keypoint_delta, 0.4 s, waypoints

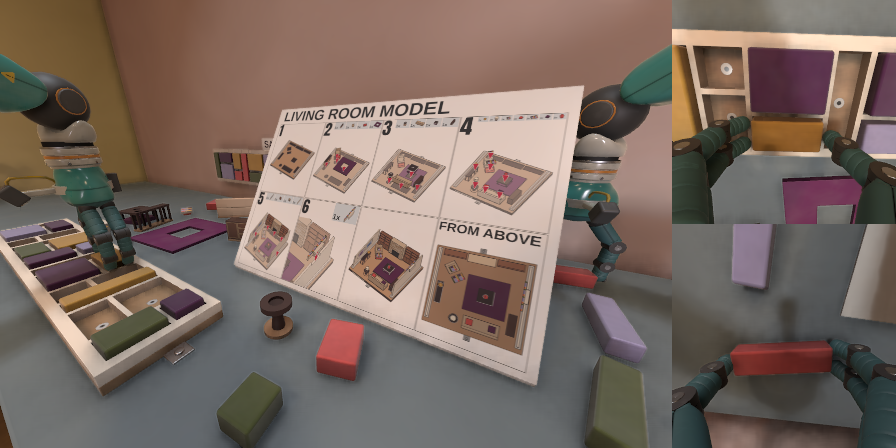R 370 203 357, 1 100 1, -94 1 35, 95, tips 0 -59 146, 12 53 147, -12 53 147. L -393 186 372, 1 100 1, -84 0 54, 74, tips 0 49 145, 12 -42 146, -12 -42 146. Base. Camera 229, 0 33 94, 100 0 0

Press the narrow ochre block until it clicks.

R500499500487501505514500495t500517501i500486500m500486500 L500484502493500503501502498t500500500i500495500m500494500 B500500500
